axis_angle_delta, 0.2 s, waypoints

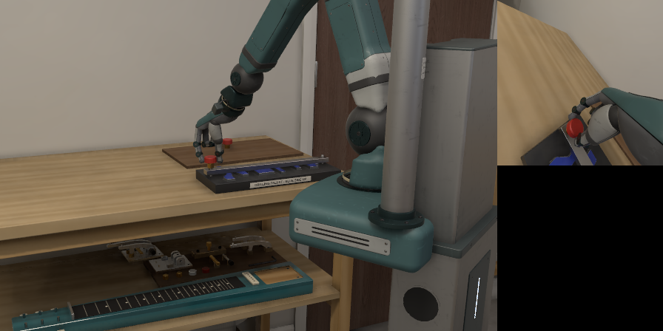R 522 -66 72, 0 0 -100, 98 -17 0, 5, tips -1 31 125, 32 58 125, 6 44 69. Base. Camera -416 1090 454, 56 -79 -26, -81 -58 1

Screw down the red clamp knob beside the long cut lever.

position: 0.0 0.0 0.0; gripper: 0.0; thumb: 0.8 0.4 0.0; index: -0.5 -0.4 -0.2; middle: 0.0 0.0 -0.1
base: 0.0 0.0 0.0
